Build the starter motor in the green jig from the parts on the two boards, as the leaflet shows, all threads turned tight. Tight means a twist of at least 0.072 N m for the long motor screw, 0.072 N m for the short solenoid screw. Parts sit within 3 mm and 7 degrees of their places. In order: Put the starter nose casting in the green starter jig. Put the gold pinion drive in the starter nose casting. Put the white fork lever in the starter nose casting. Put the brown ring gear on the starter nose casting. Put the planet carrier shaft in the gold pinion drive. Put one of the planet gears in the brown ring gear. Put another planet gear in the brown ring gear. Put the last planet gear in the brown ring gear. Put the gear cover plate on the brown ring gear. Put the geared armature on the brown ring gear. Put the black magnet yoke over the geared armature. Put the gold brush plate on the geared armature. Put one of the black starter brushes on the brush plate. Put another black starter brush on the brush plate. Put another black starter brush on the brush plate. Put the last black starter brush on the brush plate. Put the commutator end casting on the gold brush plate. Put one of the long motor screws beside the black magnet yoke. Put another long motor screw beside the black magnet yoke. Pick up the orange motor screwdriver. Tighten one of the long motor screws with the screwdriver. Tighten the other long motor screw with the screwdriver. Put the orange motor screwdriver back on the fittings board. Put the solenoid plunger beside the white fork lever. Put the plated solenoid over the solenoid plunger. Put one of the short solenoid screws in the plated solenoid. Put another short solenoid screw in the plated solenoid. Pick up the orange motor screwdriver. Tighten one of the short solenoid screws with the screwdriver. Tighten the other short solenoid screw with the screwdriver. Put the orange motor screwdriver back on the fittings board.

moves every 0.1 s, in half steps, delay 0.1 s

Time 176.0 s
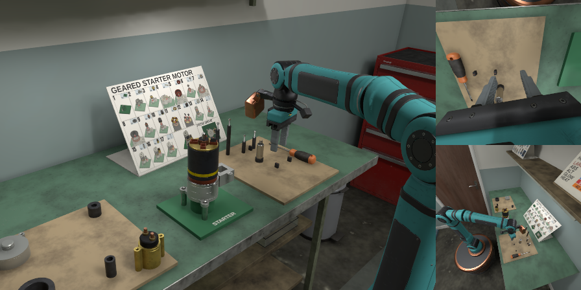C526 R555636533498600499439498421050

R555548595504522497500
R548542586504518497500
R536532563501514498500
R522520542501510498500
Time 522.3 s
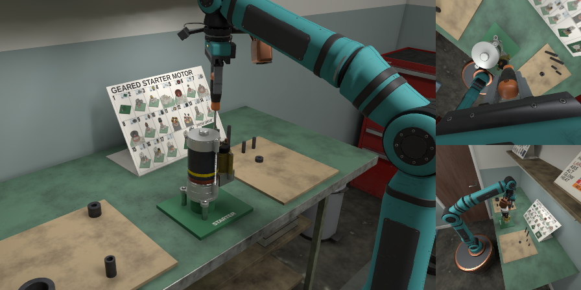C526 R502580499500600499473501596031

R502496497502376501500
R504496497502374501500
R504496497502374501500
R504498497500376500500
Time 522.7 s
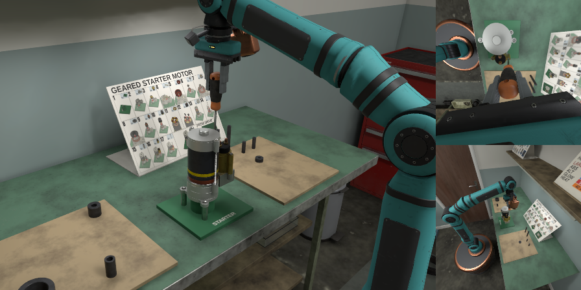C526 R503580499500600500411500546031

R502498497500376500500
R504498497500376500500
R504496497499376502500
R503496499499376502500
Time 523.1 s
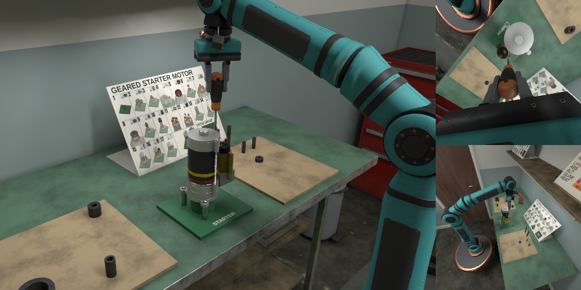C526 R503580498501600500406501467031

R503498499499374502500
R503498499500374500500
R504498500500376500500
R503496499499376502500
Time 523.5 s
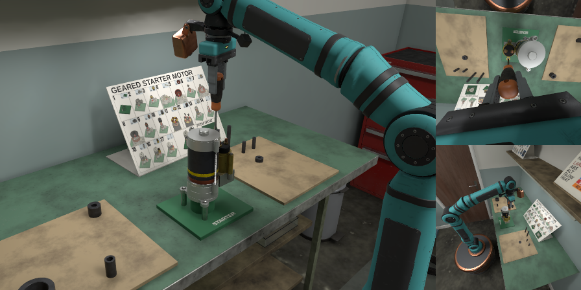C526 R503580499501600500460500408031

R502498501499376502500
R502498501500374500500
R502498501500376500500
R501496498500376500500
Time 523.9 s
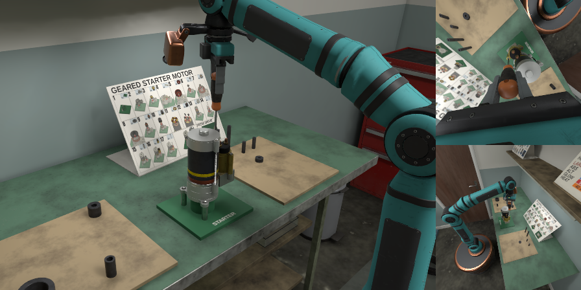C526 R503580499500600500539500408031

R501496498500376500500
R501496498500374500500
R500498500498382499500
R500500500498420499500
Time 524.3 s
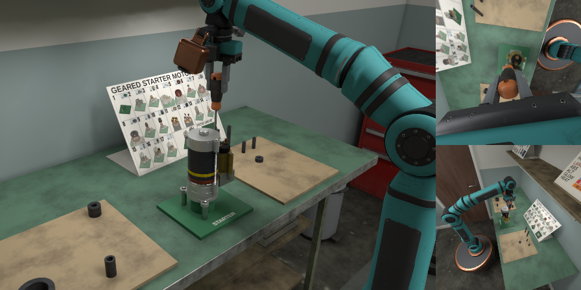C526 R503580499500600500594501465031

hold
R501504498
R502506497
R501506498
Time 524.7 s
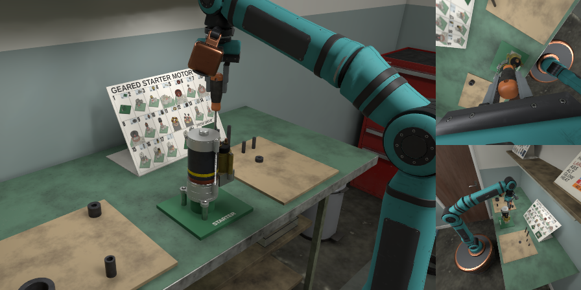C526 R503581499500600500599500489031

hold
hold
R503500499500544500500
R504502497500590500500
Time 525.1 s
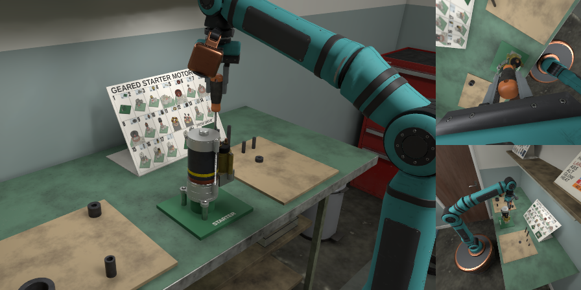C526 R503581499500600500599500488031

R504502497500620500500
R504500497500626500500
R502502497500626500500
R503502495500628500500
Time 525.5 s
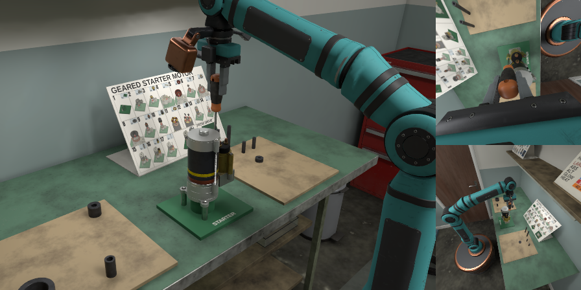C526 R503581499500600500565500424031

R503502495500626500500
R502500497500626500500
R502502497498626499500
R500502496498628499500
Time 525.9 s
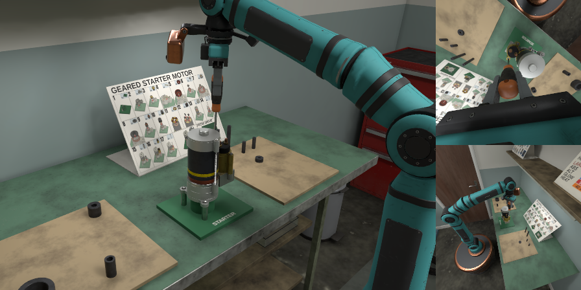C526 R503581499499600500488500401031

R500500496500626500500
R500500496498626499500
R500500496498626499500
R499502497498626499500
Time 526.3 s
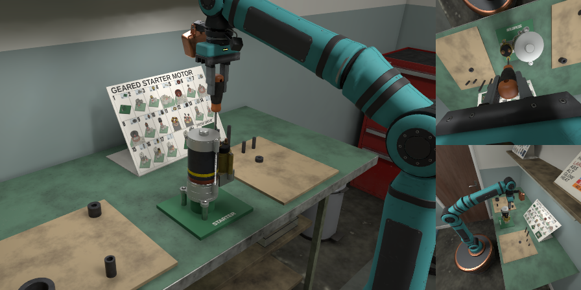C526 R503581499500600500419500441031

R499502497500626500500
R499500497498626499500
R499500497498626499500
R499502497498626499500
